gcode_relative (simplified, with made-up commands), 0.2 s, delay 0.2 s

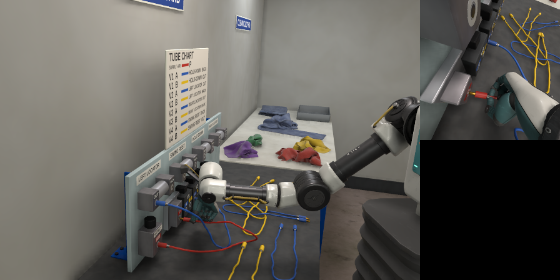R 584 -401 885, 42 14 -89, -44 -83 -34, 0, tips 17 40 106, 19 56 107, 6 45 63, -10 43 56, -22 42 51. Base. Camera 633 764 1510, -8 -96 -26, -100 7 3

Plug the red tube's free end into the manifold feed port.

G91 G1 X0.8 Y-0.2 Z-0.1
M100 (thumb) 1.3 5.2 -3.7
M100 (index) 1.1 -4.0 -3.7
